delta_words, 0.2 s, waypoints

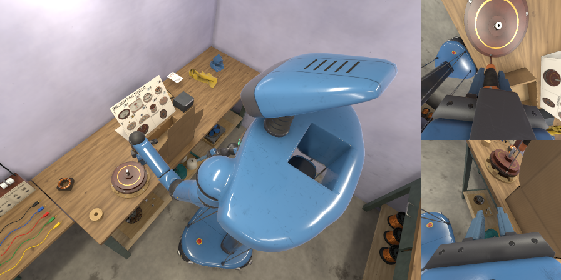R 82 1252 670, -82 55 -18, -50 -52 69, 30. L -248 1178 628, -1 100 2, -40 -2 92, 30. Base. Camera 1380, 9 83 56, 99 -11 0

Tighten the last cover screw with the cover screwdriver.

R left 1 tipaway 0 L left 1 down 3 cw 30 tipleft 1 close 30 B500500500
